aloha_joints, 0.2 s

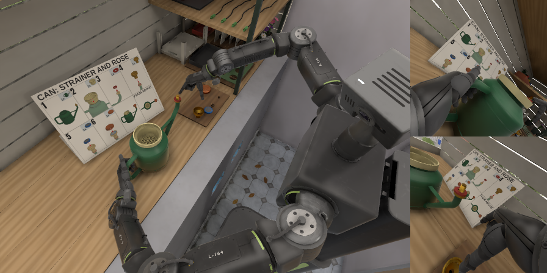R joints 106 50 -116 99 82 -35 38, 590 -171 145, 1 18 -98, 94 34 7, 61, tips 13 -11 103, 12 89 104, 5 37 62, -8 34 55, -18 33 50. L joints 72 52 -109 74 42 45 125, 584 182 98, -4 -100 0, -100 4 0, 0, tips 50 -82 66, 19 -52 77, 4 -53 82, -10 -50 78, -25 -48 69. Torso joints 787. Base. Camera 220 442 834, 24 -54 -81, -85 -51 9
[1.249, 0.906, -1.910, 1.294, 0.740, 0.791, 2.184, 0.00, 0.050, -0.082, 0.066, 0.019, -0.052, 0.077, 0.004, -0.053, 0.082, -0.010, -0.050, 0.078, -0.025, -0.048, 0.069, 1.853, 0.874, -2.031, 1.727, 1.426, -0.610, 0.671, 0.75, 0.013, -0.011, 0.103, 0.012, 0.089, 0.104, 0.005, 0.037, 0.062, -0.008, 0.034, 0.055, -0.018, 0.033, 0.050, 0.787, 0.000, 0.000, 0.000]

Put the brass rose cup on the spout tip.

[1.248, 0.904, -1.909, 1.295, 0.742, 0.789, 2.182, 0.00, 0.054, -0.081, 0.067, 0.019, -0.048, 0.073, 0.004, -0.049, 0.078, -0.010, -0.047, 0.075, -0.025, -0.046, 0.067, 1.804, 0.899, -2.011, 1.665, 1.606, -0.600, 0.273, 0.75, 0.013, -0.011, 0.104, 0.013, 0.089, 0.104, 0.005, 0.037, 0.062, -0.008, 0.033, 0.055, -0.017, 0.033, 0.050, 0.786, 0.000, 0.000, 0.000]
